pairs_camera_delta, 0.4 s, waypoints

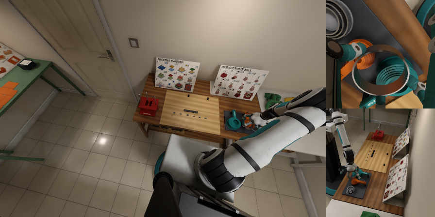R 708 127 894, 0 47 88, -96 -26 14, 80, tips 0 -48 146, 99 -32 140, 29 39 146, -28 39 146, -98 -32 140. Base. Camera 964, 0 -47 -88

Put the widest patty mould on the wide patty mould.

position x=+109 y=+5 z=+11 rotation rx=-0.1 ry=+0.1 rz=-0.5 grip=-14 thumb thumb_x=+0 thumb_y=+4 thumb_z=-1 index index_x=+0 index_y=+0 index_z=+0 middle middle_x=-2 middle_y=-3 middle_z=+0 ring ring_x=+3 ring_y=-3 ring_z=+0 little little_x=+0 little_y=+0 little_z=+0 | base forward=+0 left=+0 turn_left=+0.0
